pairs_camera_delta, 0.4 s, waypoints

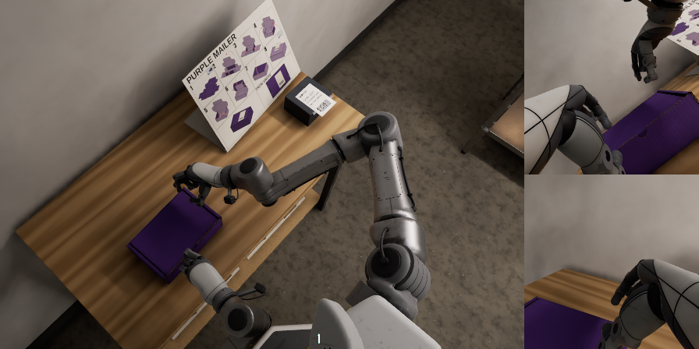R -217 60 1262, -53 60 60, -75 -66 -1, 16, tips 16 28 122, 17 73 123, 7 47 79, -10 44 71. L -183 242 1205, -46 -3 89, 54 78 31, 21, tips 15 -24 122, 17 -76 124, 7 -47 80, -11 -43 71. Base. Camera 1303, 2 -43 -90

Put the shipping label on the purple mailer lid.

R: position x=+116 y=-88 z=+34 rotation rx=+6.1 ry=-4.2 rz=-0.7 grip=+1 thumb thumb_x=-1 thumb_y=-1 thumb_z=+0 index index_x=+0 index_y=+0 index_z=+0 middle middle_x=+0 middle_y=+0 middle_z=+1 ring ring_x=+0 ring_y=+0 ring_z=+0 | L: position x=-27 y=-14 z=-26 rotation rx=-9.9 ry=+9.2 rz=+16.4 grip=+1 thumb thumb_x=+0 thumb_y=+0 thumb_z=+0 index index_x=+0 index_y=+0 index_z=+0 middle middle_x=+0 middle_y=+0 middle_z=+0 ring ring_x=+0 ring_y=+0 ring_z=+0 | base forward=+0 left=+0 turn_left=+0.0
